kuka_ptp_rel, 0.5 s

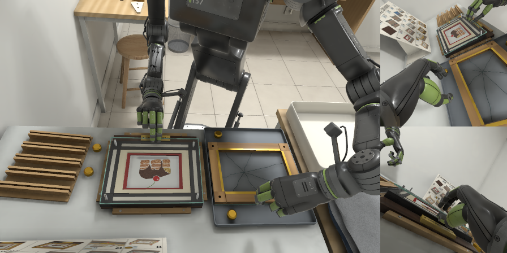R joints -20 8 -23 105 -11 13 10, 405 -23 849, 77 38 -52, 46 23 86, 12, tips 15 35 124, 24 61 125, 6 61 125, -10 41 63, -22 39 58. L joints 35 53 -28 80 93 -81 -48, 468 330 893, -18 -10 -98, -51 86 1, 46, tips 15 -16 125, 24 -77 126, 6 -77 125, -10 -40 66, -21 -39 59. Torso joints 457. Base. Camera 828 210 1452, -64 -20 -75, -39 92 9

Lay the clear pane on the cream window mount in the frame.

R: PTP_REL {A1 -0.48, A2 0.95, A3 -0.42, A4 1.83, A5 0.16, A6 -3.91, A7 0.50}
R: GRIP(21.1)
R: SET_thumb({thumb_x -0.4, thumb_y -3.1, thumb_z 0.9})
R: SET_ring({ring_x 0.0, ring_y -1.0, ring_z 2.4})
R: SET_little({little_x 0.7, little_y -0.1, little_z 1.6})
L: PTP_REL {A1 0.03, A2 -0.02, A3 -0.01, A4 -0.05, A5 -0.01, A6 -0.02, A7 -0.02}
L: GRIP(45.6)
